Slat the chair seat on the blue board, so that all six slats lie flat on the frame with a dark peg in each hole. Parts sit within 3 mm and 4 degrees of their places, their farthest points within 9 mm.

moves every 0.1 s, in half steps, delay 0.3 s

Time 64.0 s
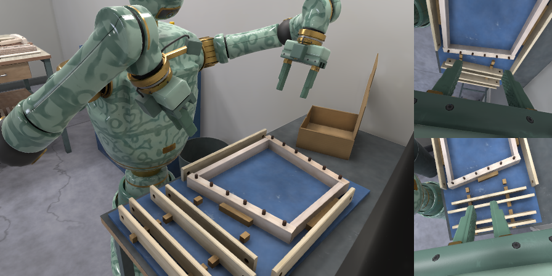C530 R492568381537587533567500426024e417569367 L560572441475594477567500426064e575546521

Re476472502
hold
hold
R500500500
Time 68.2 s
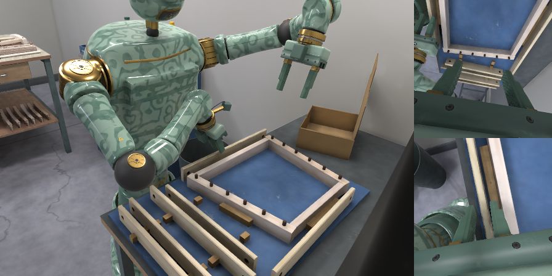C530 R515636469535588531567500425024e461603390 L560572441475594477567500426064e575546521

hold
R500500500
hold
hold
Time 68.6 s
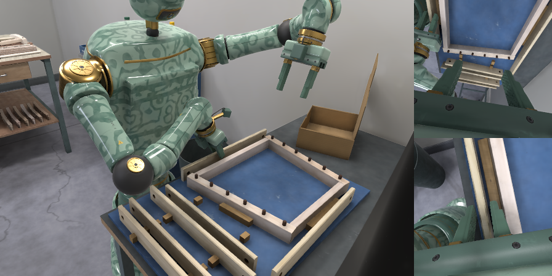C530 R515639469535588531566500425024e460604390 L560572441475594477567500426064e575546521

hold
hold
R498498501
hold
hold
R499498502500500500476
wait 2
R500500500
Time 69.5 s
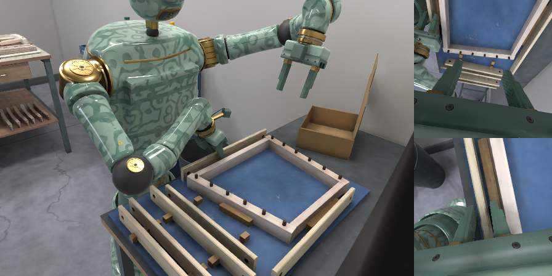C530 R515639469535588531567500425024e460604390 L560572441475594477567500426064e575546521

R500498500
R500490500 L498500501498502499500
R500480500 L498504499497504497500
R498462501 L495508497492508494500
R499444498 L492512494489510489500
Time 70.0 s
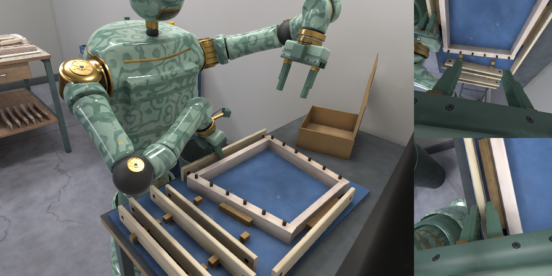C530 R515639469535588531567500425011e461604390 L560572441475594477567500425064e575546521

R502436493504504501500 L490516492486512487500
R504438484507508502500 L489518490484516486500
R506452469513512503500 L489518490484516486500
R509466456518516506500 L487518491484516486500
